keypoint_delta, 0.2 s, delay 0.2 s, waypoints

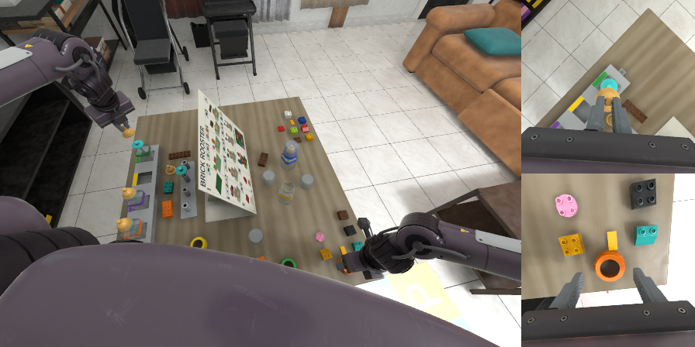R 291 661 75, 0 100 0, 99 0 17, 74. L -466 490 486, -26 94 21, 64 0 77, 11. Base. Head 14 57. Camera 717, 1 85 52, 100 -1 0

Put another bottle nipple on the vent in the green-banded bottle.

R499500499501500501501498501 L501542503492499495501499499 B500500500 E499500
